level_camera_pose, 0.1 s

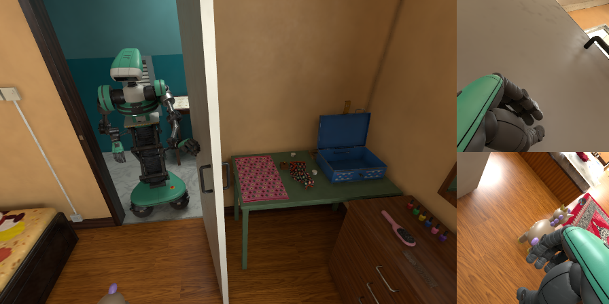R -808 964 1425, 1 100 0, 39 0 -92, 34, tips 15 22 124, 21 72 125, 4 72 125, -12 72 122, -28 75 109. L -214 737 1134, 73 42 -54, -34 91 25, 6, tips 15 -36 124, 21 -57 126, 4 -58 126, -13 -58 122, -26 -59 109. Base. Camera 1080, -1 54 84, 100 3 0
R298741606501600500539500408034t500500500i500500500m500500500r500500500l500500500 L447684534573542446466591525006t500500500i500500500m500500500r500500500l500500500 B500500500

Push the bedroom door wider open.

R298741606501600500539500408035 L448685534573542447466591525006l497499501
